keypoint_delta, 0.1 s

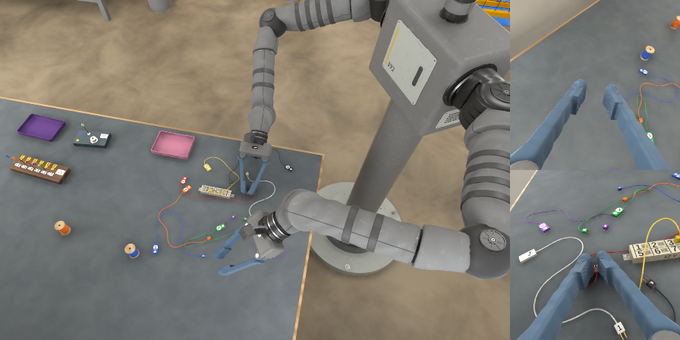R -41 998 571, -20 43 -88, -98 0 22, 6. L -92 830 277, -73 64 -24, -32 0 95, 25. Camera 1016, -1 84 55, 100 2 0

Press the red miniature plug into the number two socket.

R501504501497501500506502498 L500500500
